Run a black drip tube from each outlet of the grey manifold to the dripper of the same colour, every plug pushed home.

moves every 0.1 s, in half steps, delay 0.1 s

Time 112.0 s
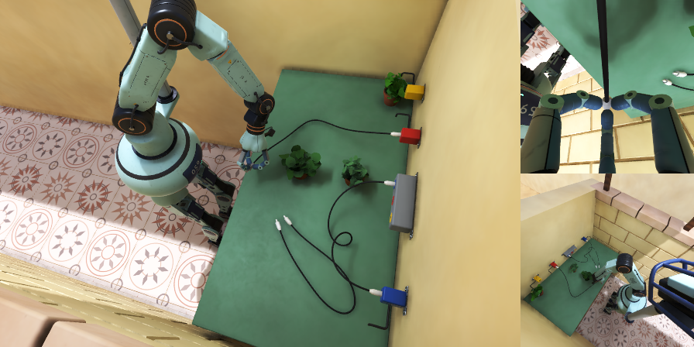C560 R456734386476588459535468412014t500484632i513507632m488507632e431600409

R525408495510484479500t500503499m501499499
R530412491510480479500
R537414487510478479500i496496497
R544416482508472480500
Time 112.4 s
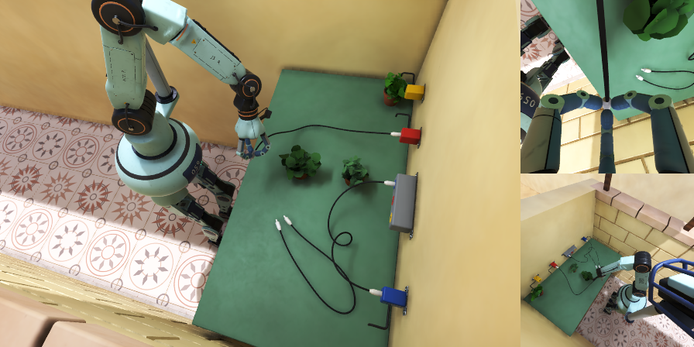C560 R462714386496593464540468414013t500484632i513507632m488506632e409587408

R549422476505468482500
R556430471501464484500
R564438466500460486500
R566448459496454488500
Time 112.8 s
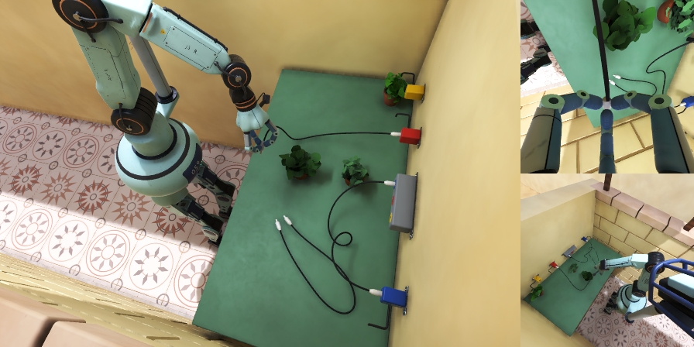C560 R474696381517594470554465424013t500484632i513507632m488506631e395583406

R569458455492452491500
R570470454488452494500t500504498m501500501
R571482451484450494500m500500501
R571490448482450495500m501500501
